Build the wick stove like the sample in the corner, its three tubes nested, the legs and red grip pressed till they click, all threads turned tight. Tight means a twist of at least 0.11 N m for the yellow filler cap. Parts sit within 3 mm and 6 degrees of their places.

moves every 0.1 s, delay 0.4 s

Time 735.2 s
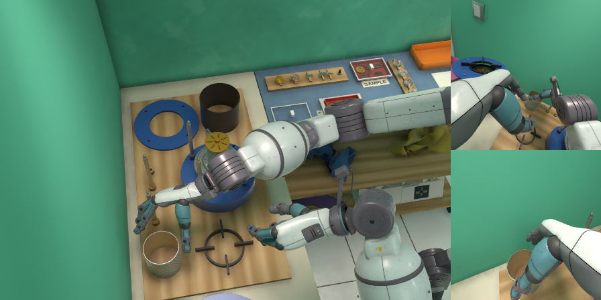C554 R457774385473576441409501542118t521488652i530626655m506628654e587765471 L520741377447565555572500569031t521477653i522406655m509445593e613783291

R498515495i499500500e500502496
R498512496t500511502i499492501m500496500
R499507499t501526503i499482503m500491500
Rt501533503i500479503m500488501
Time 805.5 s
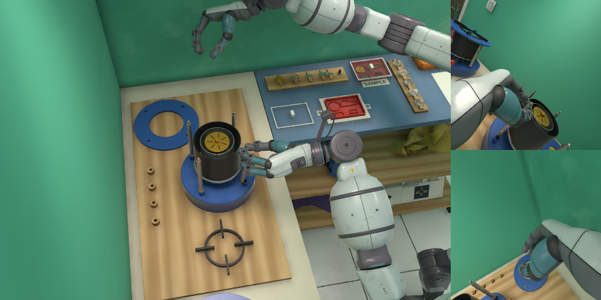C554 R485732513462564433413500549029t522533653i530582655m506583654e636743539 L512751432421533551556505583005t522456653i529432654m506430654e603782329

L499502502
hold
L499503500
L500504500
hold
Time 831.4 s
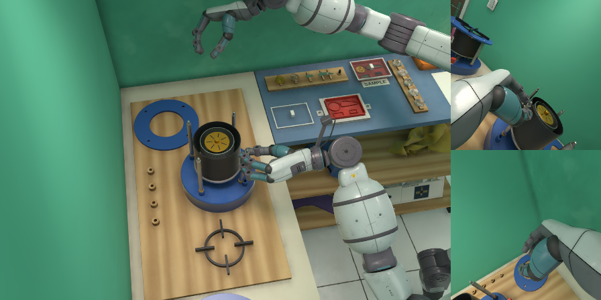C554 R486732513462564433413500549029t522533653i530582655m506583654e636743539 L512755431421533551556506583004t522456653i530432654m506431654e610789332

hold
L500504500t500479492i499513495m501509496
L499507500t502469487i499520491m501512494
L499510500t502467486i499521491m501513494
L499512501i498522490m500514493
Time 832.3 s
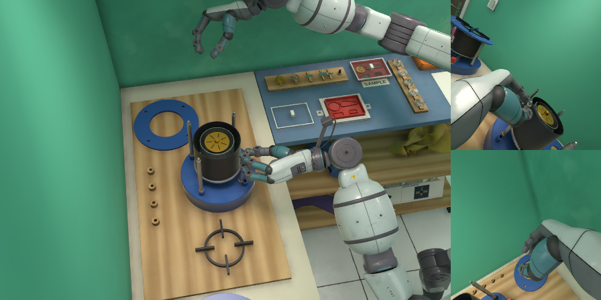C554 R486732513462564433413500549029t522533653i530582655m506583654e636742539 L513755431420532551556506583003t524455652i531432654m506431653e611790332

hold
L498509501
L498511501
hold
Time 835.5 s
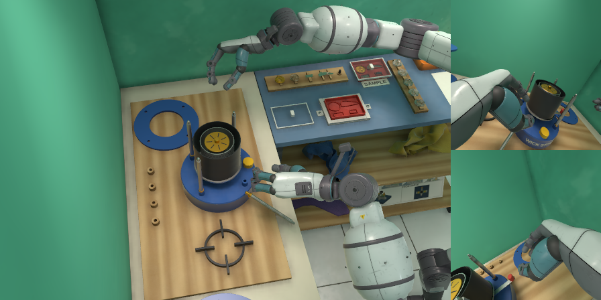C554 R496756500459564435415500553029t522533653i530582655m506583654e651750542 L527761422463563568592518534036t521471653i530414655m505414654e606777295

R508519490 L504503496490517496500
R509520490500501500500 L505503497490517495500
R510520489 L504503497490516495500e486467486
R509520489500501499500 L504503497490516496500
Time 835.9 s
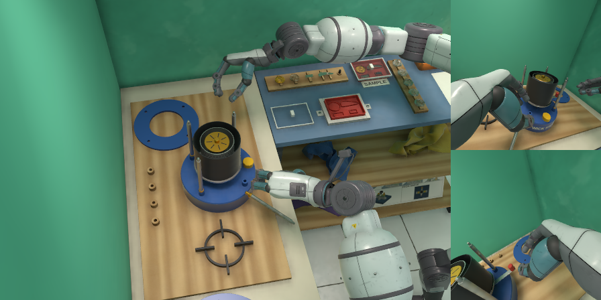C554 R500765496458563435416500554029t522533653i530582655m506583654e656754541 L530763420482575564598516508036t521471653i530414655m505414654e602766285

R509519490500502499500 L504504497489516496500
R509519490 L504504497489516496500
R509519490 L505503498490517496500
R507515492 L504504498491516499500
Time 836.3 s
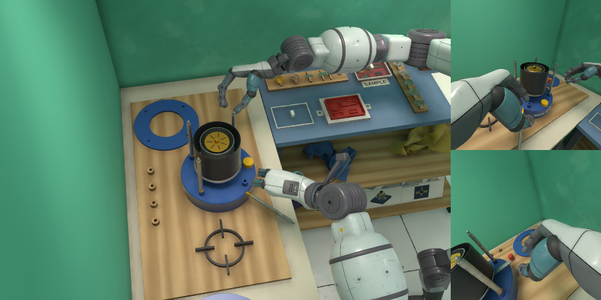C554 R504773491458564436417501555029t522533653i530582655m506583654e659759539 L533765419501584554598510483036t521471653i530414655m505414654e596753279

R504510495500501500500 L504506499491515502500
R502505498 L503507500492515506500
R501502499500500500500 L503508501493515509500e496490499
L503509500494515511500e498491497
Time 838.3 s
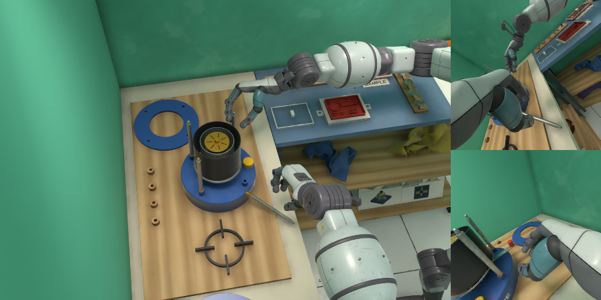C554 R508781487457564436418501557029t522533653i530582655m506583654e663765537 L539782416472596508521514403036t521471653i530414655m505414654e588731277

L503509499494515511500
L503510499494514511500
L503510499494514511500e496488501
L504510498494514510500e496487501
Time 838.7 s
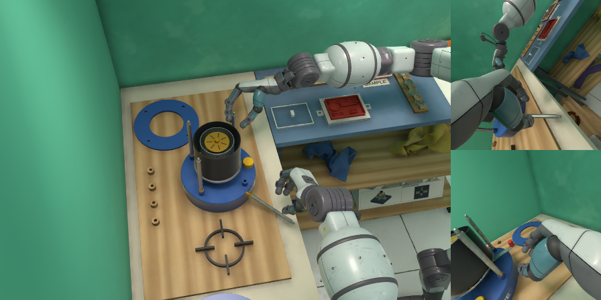C554 R508781487457564436418501557029t522533653i530582655m506583654e664765537 L540786416458590507498507400036t521471653i530414655m505414654e587729277

L503509498494514510500
L502508499495511508500
L502506499496508505500
L501503500498504502500
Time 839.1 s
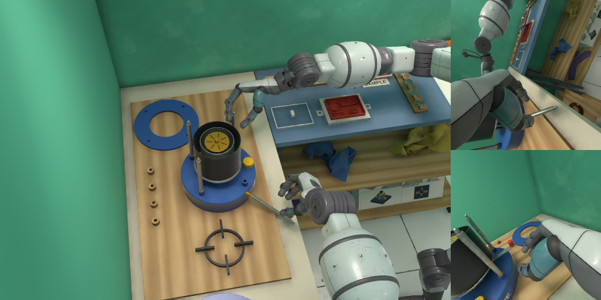C554 R508781487457564436418501557029t522533653i530582655m506583654e663765537 L541790415444582510474494404036t521471653i530414655m505414654e586724277

hold
L500500500500500500500
hold
L500501500t500496500i500502500m500501500
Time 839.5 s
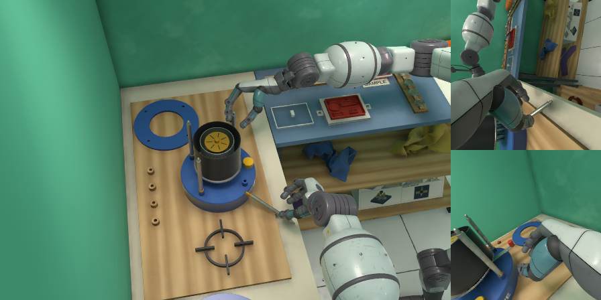C554 R508781487457564436418501557029t522533653i530582655m506583654e663765537 L541792415439579512465488407036t521471653i530414655m505414654e585722277

L496505500t500497500i500501500
L492510501t501489498i500505499m500503499
L490513502t500498500i500501500m500501500
L490514503t500496499i500502500m500501500
L490512502t501489497i500508498m501504499
L492510501t500501500i501500500m501500500
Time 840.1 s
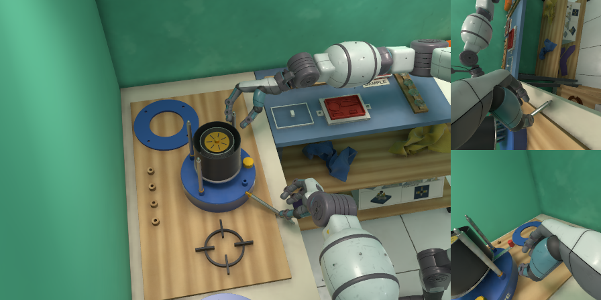C554 R508781487457564437418501557029t522533653i530582655m506583654e663765537 L540794415439579512465488407031t521467653i530416654m505415654e585723278

L494508501t499505501i500499500m500501500
L496506501i500496501
hold
L499501500t500501500
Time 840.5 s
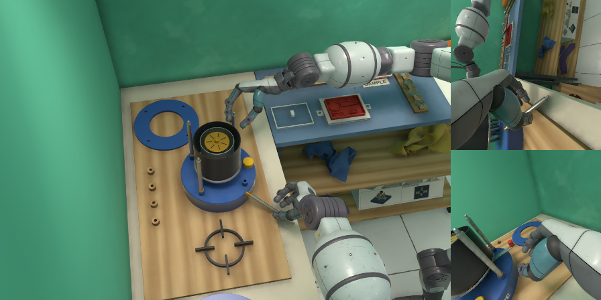C554 R508781487457564437418501557029t522533653i530582655m506583654e663765537 L535799416439579512465488407017t522458651i530422653m506418654e584725280

hold
hold
Lt500499500
Lt500496500i500504500m500504500
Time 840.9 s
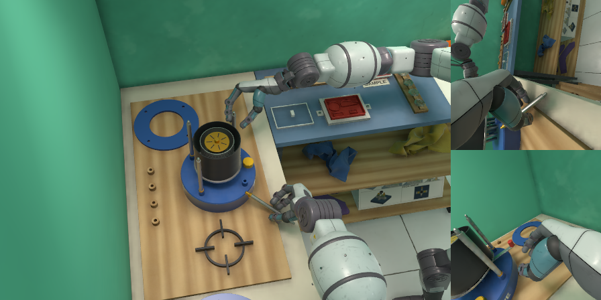C554 R508781487457564436418501557029t522533653i530582655m506583654e663765537 L534801416439579512465488407028t521466653i530418654m506418654e584726281

hold
Lt500496500m500504500
Lt500496500i500504500m500504500
Li500504500m500504500
Lt500497500i500504500m500504500
Lt500497500i500504500m500504500
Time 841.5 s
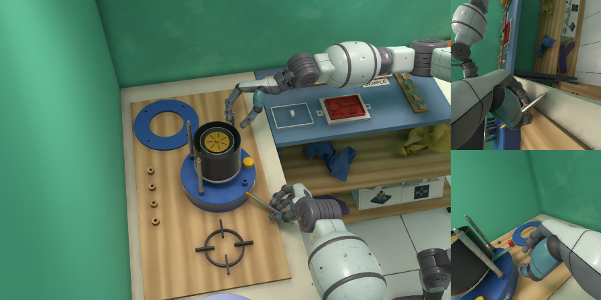C554 R508781487457564436418501557029t522533653i530582655m506583654e663765537 L534801416439579512465488407020t521462653i530421654m506422654e584726281

Lt500496500i500504500m500504500
Li500504500m500504500
Lt500501500i500504500m500499500
Lt500499500i499500500m500501500
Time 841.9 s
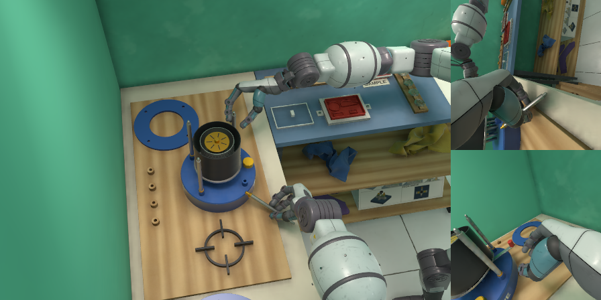C554 R508781487457564436418501557029t522533653i530582655m506583654e663765537 L534801416439579512465488407012t521459653i530426654m506426654e584726281

Lt501492498i500503499m500502499
Lt502484495i500508497m500505498
Lt502479493i500512495m501507497
Lt502482493
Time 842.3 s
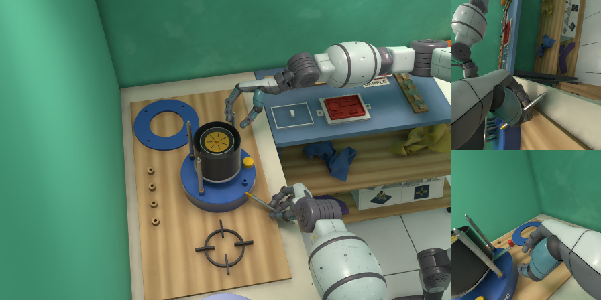C554 R508781487457564436418501557029t522533653i530582655m506583654e663765537 L534801416439579512465488407010t521458653i529429655m506428654e584726281

Lt501482494i499512495
Lm500507497
hold
L500499500
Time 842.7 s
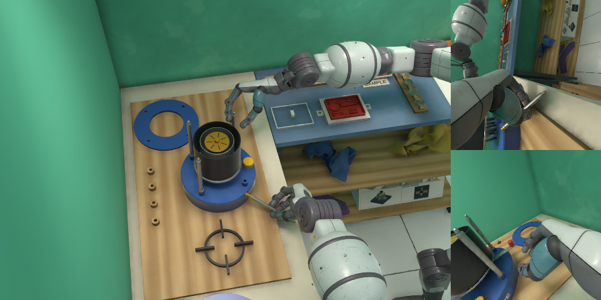C554 R508781487457564436418501557029t522533653i530582655m506583654e663765537 L534801416439579512465488407005t522455653i530429654m506429654e584726281

L502495500
L504490499
L506484499
L508479498
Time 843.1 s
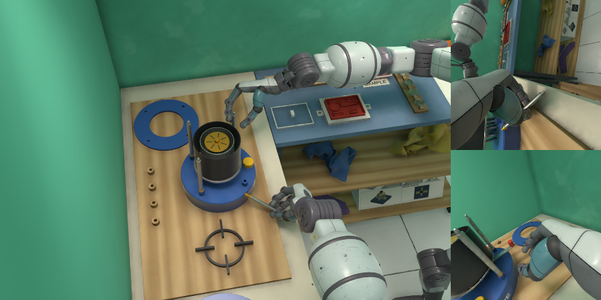C554 R508781487457564436418501557029t522533653i530582655m506583654e663765537 L534801416439579512465488407005t522455653i529429654m506429654e584726281

L507479499500498498500
L505481499502495496500
L503485501504491493500e501498497
L500489501505487491500
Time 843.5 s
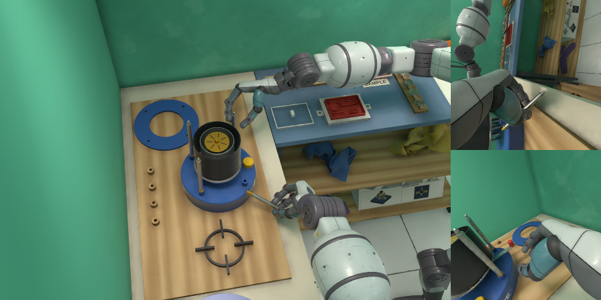C554 R508781487457564436418501557029t522533653i530582655m506583654e663765537 L537795416439578512465488407005t522455653i529429654m506429654e584723279

L498490502506486489500
L498491501506485489500
L498491501506485489500
L498492501506485489500
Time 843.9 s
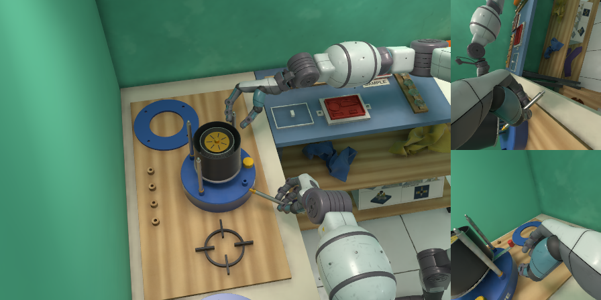C554 R508781487457564436418501557029t522533653i530582655m506583654e663765537 L538788416447584508479497402005t522455653i529429654m506429654e585722278

L497490501506485490500
L498491501506485490500
L498491501506486489500
L498491501507486489500e502505499
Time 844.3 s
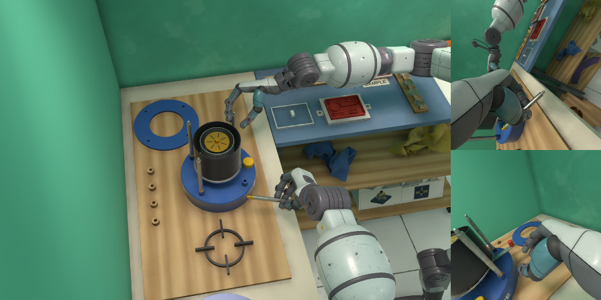C554 R508781487457564436418501557029t522533653i530582655m506583654e663765537 L538784416461592506502507400005t522455653i529429654m506429654e586726278

L498491500507485489500
L498492500506485490500
L498492500506485490500
L498492500506485489500
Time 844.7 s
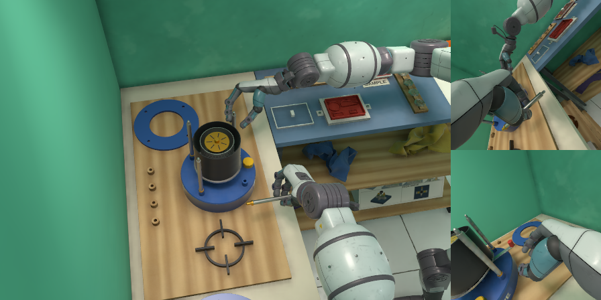C554 R508781487457564436418501557029t522533653i530582655m506583654e663765537 L538781417473596507522513403005t522455653i529429654m506429654e587730278

L498492500506485489500
L498492500506486489500
L498491500506486490500
L498492500506485490500
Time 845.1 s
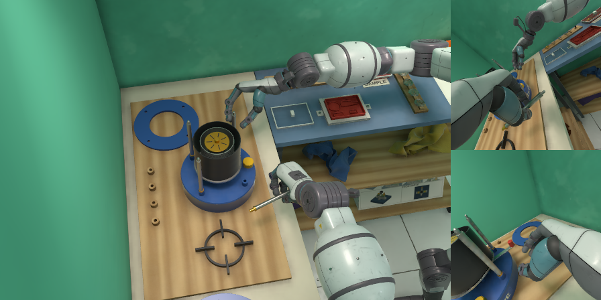C554 R508781487457564436418501557029t522533653i530582655m506583654e663765537 L538777417489599512548516414005t522455653i529429654m506429654e588733278

L498492500506485489500e502504501
L498492500506485489500e501503501
L498492500506485489500
L499494500506486489500
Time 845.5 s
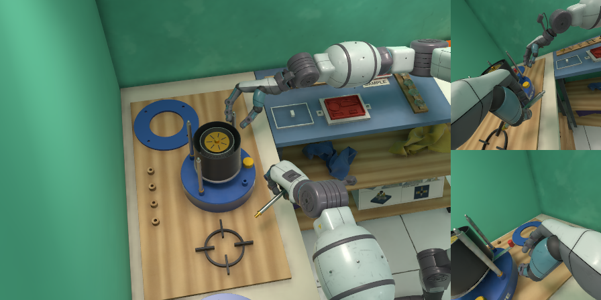C554 R508781487457564436418501557029t522533653i530582655m506583654e663765537 L537774417500598519565515426005t522455653i529429654m506429654e589737278

L498491499506486490500
L499492499506485490500
L498493500507485493500
L497495502507485496500
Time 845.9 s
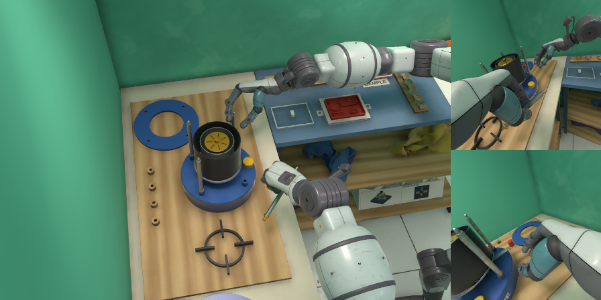C554 R508781487457564436418501557029t522533653i530582655m506583654e664765537 L537770417512594531583507445005t522455653i529429654m506429654e590739278

L496496503508484500500e507514500
L495496504509484504500t500482494
L494496503509484506500
L495497504509483506500
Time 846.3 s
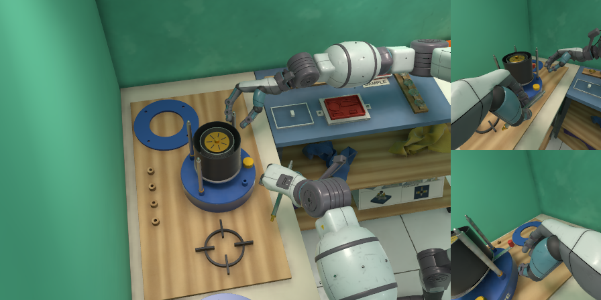C554 R508781487457564436418501557029t522533653i530582655m506583654e663765537 L536767418512589543594503466005t522455653i529429654m506429654e592744279

L495497504509483506500
L495498505509483505500
L495498505509484505500e509527515
L495498505509484506500e508527518
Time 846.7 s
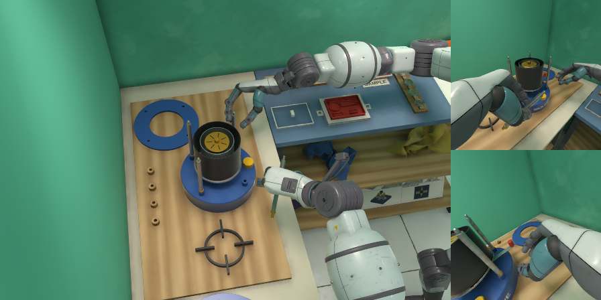C554 R508781487457564436418501557029t522533653i530582655m506583654e664765537 L533765420494583556599513491005t521455653i529429654m506429654e596753280

L494497505509483506500e509528521
L495498506509483506500
L495498506508483506500
L495499506508483505500
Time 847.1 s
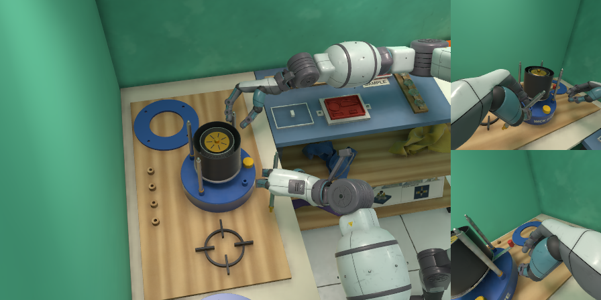C554 R508781487457564437418501557029t522533653i530582655m506583654e663765537 L529764422474573563597520517005t521455653i529429654m506429654e600765286

L494498506509483505500e508523531
L495498507509483506500e507520532
L495498507508483506500e507519535
L494499507508483505500e507518537
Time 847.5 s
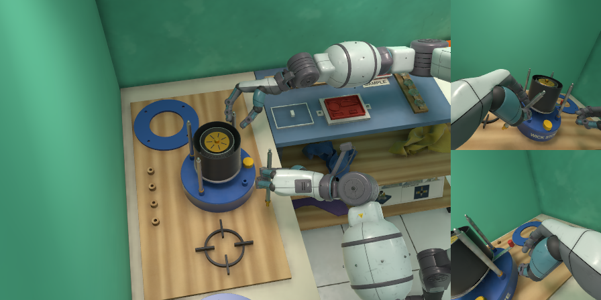C554 R508781487457564437418501557029t522533653i530582655m506583654e663765537 L526762424456564563589523539005t521455653i529429654m506429654e604777297

L494498507509483505500e506515538
L494498508509483505500e506513539
L494498508509483506500e505511540
L494498508508483506500e504508540
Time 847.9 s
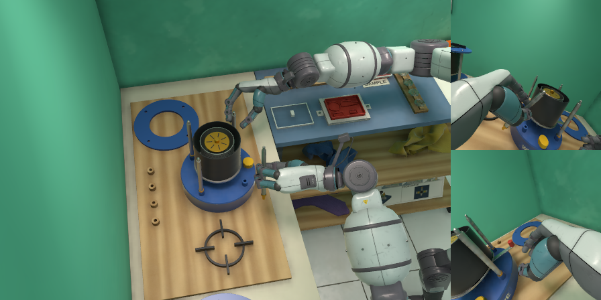C554 R508781487457564437418501557029t522533653i530582655m506583654e663765537 L523761426437552558575522563005t521455653i529429654m506429654e607785311

L494498508508483505500e503505541
L493498508509483505500e502501541
L493499509509483505500e493492536
L493499509508483505500e482481529
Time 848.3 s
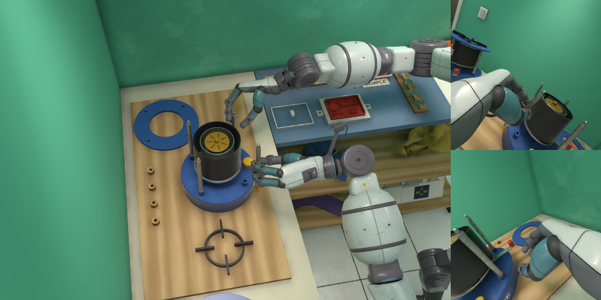C554 R508781487457564437418501557029t522533653i530582655m506583654e663765537 L520759428420539546556517581005t521455653i529429654m506429654e610789326

L492501508507485504500e479478524
L492503506506488503500e483481520
L493506504504493501500e488486512
L494508502501497500500e492491503
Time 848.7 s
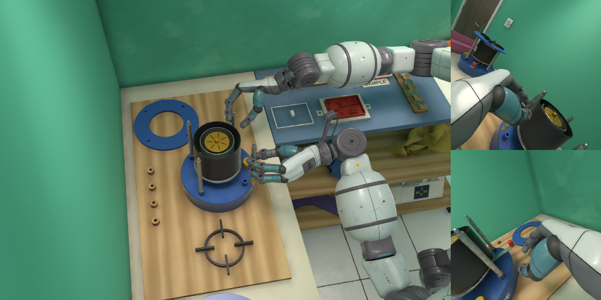C554 R508781487457564437418501557029t522533653i530582655m506583654e664765537 L516758431407526527530507595005t521455653i529429654m506429654e607786341

L496506500e495495500
hold
hold
hold
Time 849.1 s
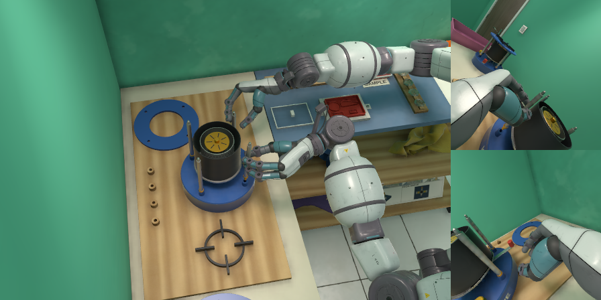C554 R508781487457564437418501557029t522533653i530582655m506583654e663765537 L513761433405523519521504598005t521455653i529430654m506429654e602780346

L499500501500500498500e497496500
L499500501500500496500e494493500
L499499501e495494500
L500500501500500498500e498498500
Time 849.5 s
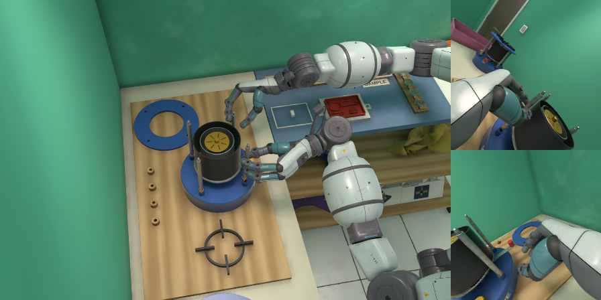C554 R508781487457564436418501557029t522533653i530582655m506583654e663765537 L513761433405523520521504598005t521455653i529430654m506429654e601780346

L500500500
hold
hold
L500501500e497497498
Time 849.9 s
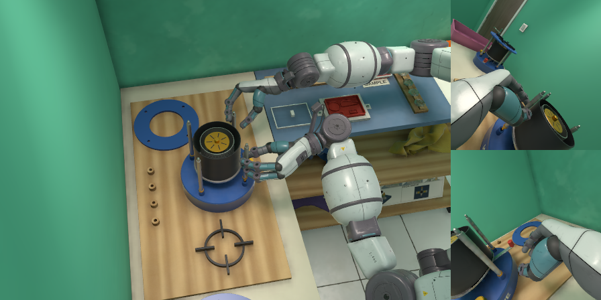C554 R508781487457564436418501557029t522533653i530582655m506583654e664765537 L513761433406527520521503598005t521455653i529430654m506429654e599778346

L500503500e495494496
L500503499e494493495
L500503500e494493495
L500503500e493493496
